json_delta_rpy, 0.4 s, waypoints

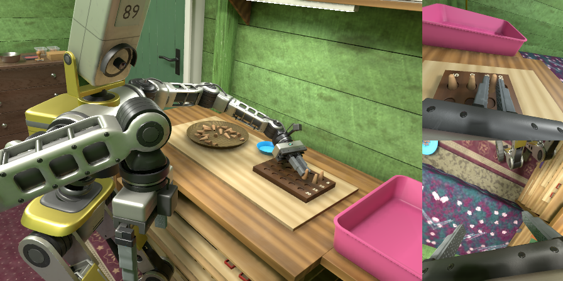R 318 -346 254, 0 0 -100, 0 100 0, 110. L 606 303 74, 59 -72 -36, -77 -64 2, 15. Base. Camera 487 -716 636, -18 88 -43, 97 23 6

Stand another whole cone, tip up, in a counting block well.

{"right": {"position": {"x": -0.1, "y": -0.1, "z": 0.1}}, "left": {"position": {"x": 15.2, "y": -13.4, "z": -10.3}, "rotation": {"roll": -0.1, "pitch": -1.8, "yaw": 0.5}, "grip": 0.10}, "base": {"forward": 0.0, "left": -0.1, "turn_left": 0.0}}
